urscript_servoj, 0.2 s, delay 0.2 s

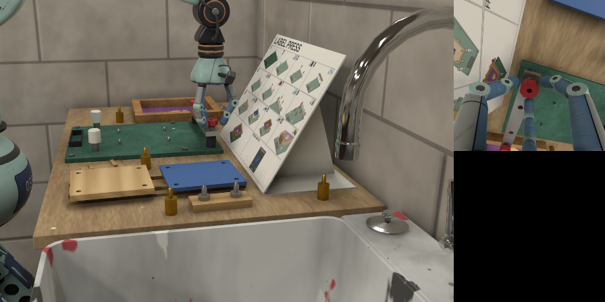R joints -2 26 101 0 45 -166, 486 18 79, 0 0 -100, -98 21 0, 40, tips 0 -28 146, 24 14 146, -25 14 146. Torso joints 268. Base. Camera 266 -1184 391, 20 93 -30, 98 -21 1
servoj([-0.0369, 0.4609, 1.7550, -0.0073, 0.7831, -2.8910])
rq_move(183)
set_thumb([0.000, -0.028, 0.146])
set_index([0.024, 0.014, 0.146])
set_middle([-0.025, 0.014, 0.146])
set_torso([0.268])
set_base([0.000, 0.000, 0.0000])

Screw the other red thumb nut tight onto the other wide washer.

servoj([-0.0368, 0.4621, 1.7560, -0.0072, 0.7809, -2.8917])
rq_move(198)
set_thumb([0.000, -0.023, 0.146])
set_index([0.021, 0.011, 0.146])
set_middle([-0.022, 0.013, 0.146])
